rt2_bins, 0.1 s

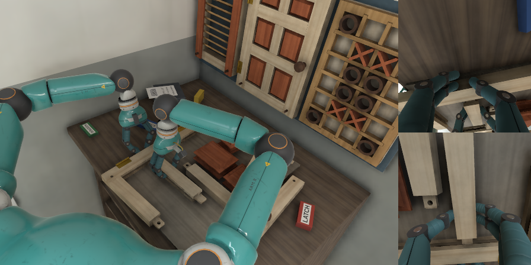R 463 -34 36, -1 -1 -100, -85 53 0, 32, tips 0 -24 145, 12 25 146, -12 25 146. L 533 82 34, -17 -28 -94, 70 -71 9, 18, tips 0 17 145, 12 -17 147, -12 -19 147. Base. Camera -155 -243 742, 75 14 -65, 24 -97 6

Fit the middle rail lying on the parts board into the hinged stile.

0 128 128 128 128 128 128 219 128 128 128 128 128 128 128 128 128 128 128 128 128 128 128 217 128 128 128 128 128 128 128 128 128 128 128 128
